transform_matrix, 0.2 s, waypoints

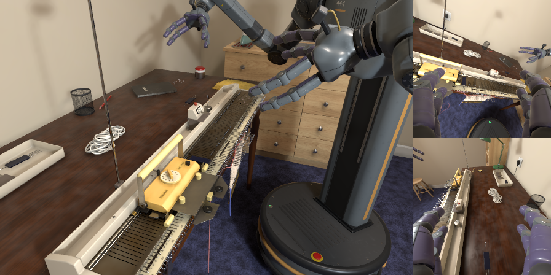R 509 -476 1044, 61 59 -52, 68 -73 -4, 151, tips 22 -87 176, 22 87 176, -22 87 176, -22 -87 176. L 558 205 1097, 40 -80 -45, -69 -59 43, 151, tips 22 87 176, 22 -87 176, -22 -87 176, -22 87 176. Camera 952 724 1278, -36 -80 -48, -91 41 1
right matrix: 0.401 0.680 0.613 0.509 0.332 -0.732 0.595 -0.476 0.854 -0.035 -0.519 1.044; gripper: 0.151; thumb: 0.022 -0.087 0.176; index: 0.022 0.087 0.176; middle: -0.022 0.087 0.176; ring: -0.022 -0.087 0.176
left matrix: 0.602 -0.689 0.404 0.558 -0.136 -0.587 -0.798 0.205 0.787 0.426 -0.447 1.097; gripper: 0.151; thumb: 0.022 0.087 0.176; index: 0.022 -0.087 0.176; middle: -0.022 -0.087 0.176; ring: -0.022 0.087 0.176

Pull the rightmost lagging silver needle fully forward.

right matrix: 0.333 0.736 0.590 0.508 0.401 -0.676 0.617 -0.471 0.853 0.031 -0.521 1.040; gripper: 0.134; thumb: 0.022 -0.075 0.176; index: 0.022 0.075 0.176; middle: -0.022 0.075 0.176; ring: -0.022 -0.075 0.176
left matrix: 0.601 -0.689 0.405 0.557 -0.151 -0.595 -0.789 0.197 0.785 0.413 -0.462 1.092; gripper: 0.135; thumb: 0.022 0.075 0.176; index: 0.022 -0.075 0.176; middle: -0.022 -0.075 0.176; ring: -0.022 0.075 0.176
